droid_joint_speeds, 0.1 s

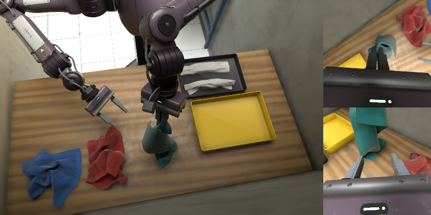R joints 101 106 -118 135 -21 4 71, 453 -235 195, 67 58 -47, 66 -75 0, 60. L joints 138 -6 -112 69 -67 32 126, 565 -102 392, 41 -12 -90, -65 -74 -20, 3. Torso joints 704. Base. Camera 723 -164 1012, -31 11 -94, 25 97 3

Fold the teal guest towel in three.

[-0.07, -0.04, -0.15, 0.34, 0.35, -0.68, 0.17, 0.45, -0.07, 0.00, -0.04, -0.12, 0.03, 0.02, -0.05, 1.00, 0.000, 0.000, 0.000, 0.00]
